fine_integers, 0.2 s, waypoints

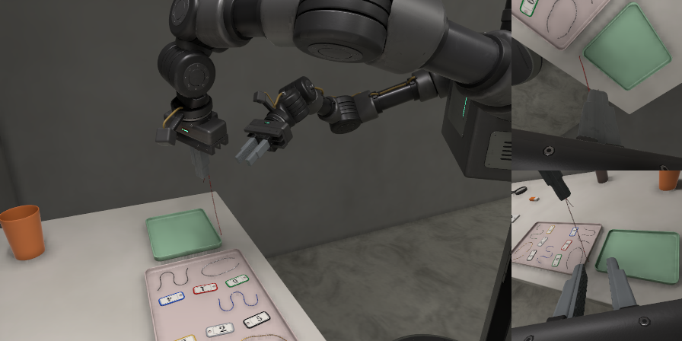R 590 184 170, 33 83 -45, 92 -39 -5, 24. L 619 346 196, 10 -31 -95, 95 -26 19, 0. Camera 302 928 441, 31 -88 -35, -94 -33 -2
59041,18421,17021,-18976,-12170,-11267,2428,61901,34620,19641,22713,16774,-1517,0

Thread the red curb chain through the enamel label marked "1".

60434,21205,16222,-19544,-12139,-11607,2428,62794,30624,19764,21281,17594,-2678,0
